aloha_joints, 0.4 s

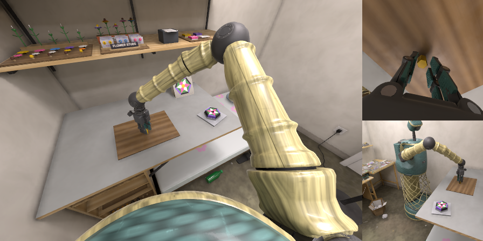R joints 116 6 50 97 -63 -53 19, 699 121 55, 1 1 -100, 81 -59 0, 32. Torso joints 581. Base. Head -10 44. Camera 131 -15 653, 71 -13 -70, -18 -98 0
[2.029, 0.107, 0.871, 1.697, -1.100, -0.927, 0.327, 0.28, 0.581, 0.000, 0.000, 0.000, -0.180, 0.770]

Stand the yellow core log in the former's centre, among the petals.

[2.027, 0.105, 0.870, 1.695, -1.100, -0.925, 0.327, 0.13, 0.581, 0.000, 0.000, 0.000, -0.180, 0.770]
